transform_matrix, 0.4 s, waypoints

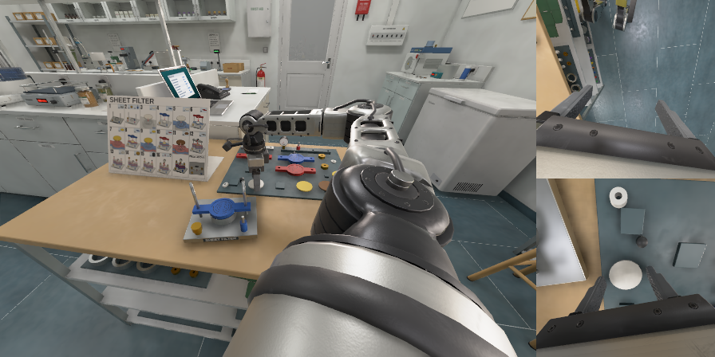R 358 -505 832, 0 0 -100, 60 -80 0, 70. L 406 224 1171, 0 0 -100, 0 100 0, 110. Base. Head -62 36. Camera 81 -77 1212, 38 -71 -59, -88 -47 0
right matrix: 0.797 0.603 -0.002 0.358 0.603 -0.797 0.000 -0.505 -0.001 -0.001 -1.000 0.832; gripper: 0.070
left matrix: -1.000 -0.002 -0.001 0.406 -0.002 1.000 -0.002 0.224 0.001 -0.002 -1.000 1.171; gripper: 0.110
base: 0.000 0.000 0.000
head: -1.082 0.629

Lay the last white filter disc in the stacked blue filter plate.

right matrix: 0.798 0.603 0.003 0.358 0.603 -0.798 -0.001 -0.505 0.002 0.003 -1.000 0.829; gripper: 0.030
